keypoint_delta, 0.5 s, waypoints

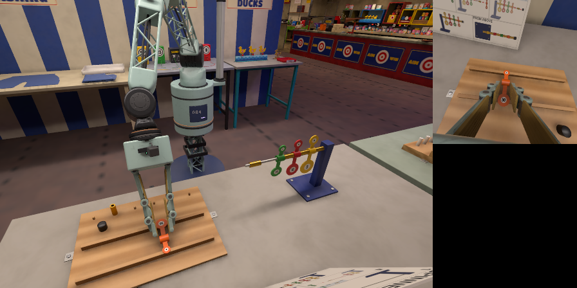R -146 507 406, 20 82 -54, -94 0 -35, 30. Camera 547, 1 52 86, 100 -1 0

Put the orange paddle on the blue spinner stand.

R499501500473499490530499511
